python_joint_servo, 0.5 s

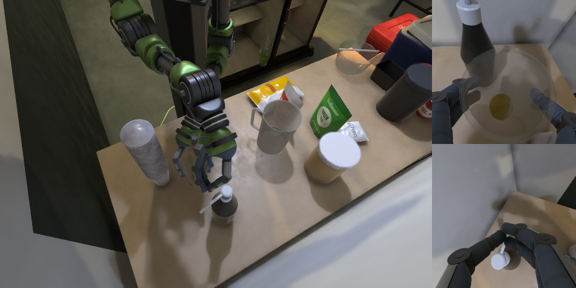R joints -52 49 58 -9 -45 144, 635 363 1125, 66 1 -75, -18 -97 -17, 0, tips 0 -5 144, 12 5 146, -12 7 146. L joints 8 -16 118 31 -48 87, 540 284 954, 65 37 -66, 53 -85 4, 69, tips 0 45 146, 12 -41 147, -12 -40 147. Torso joints 695. Camera 810 429 1662, -47 -13 -87, -29 96 1
right.servo_j([-0.916, 0.852, 1.016, -0.156, -0.794, 2.509])
right.gripper.move(0.000)
right.move_thumb(0.000, -0.005, 0.144)
right.move_index(0.012, 0.005, 0.146)
right.move_middle(-0.012, 0.007, 0.146)
left.servo_j([0.138, -0.273, 2.055, 0.532, -0.830, 1.518])
left.gripper.move(0.069)
left.move_thumb(0.000, 0.045, 0.146)
left.move_index(0.012, -0.041, 0.147)
left.move_middle(-0.012, -0.040, 0.147)
torso.move(0.695)

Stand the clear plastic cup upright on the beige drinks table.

right.servo_j([-0.886, 0.847, 1.094, -0.180, -0.894, 2.478])
right.move_thumb(0.000, -0.001, 0.142)
right.move_index(0.012, 0.002, 0.145)
right.move_middle(-0.012, 0.003, 0.144)
left.servo_j([-0.066, -0.580, 2.233, 0.442, -0.674, 1.541])
left.gripper.move(0.054)
left.move_thumb(0.000, 0.042, 0.146)
left.move_index(0.012, -0.037, 0.147)
left.move_middle(-0.012, -0.038, 0.147)
